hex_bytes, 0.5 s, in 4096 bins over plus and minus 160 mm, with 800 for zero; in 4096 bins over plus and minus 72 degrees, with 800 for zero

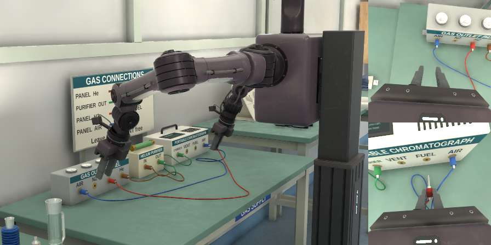R 132 509 2258, -35 91 23, 56 0 83, 14. L -250 442 1589, -37 90 23, 53 0 85, 31. Base. Camera 1307, 0 17 98, 100 0 0

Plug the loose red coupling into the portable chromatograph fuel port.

8C881F8E980E7F27E3FEE8007FA804800800800B7B800800800
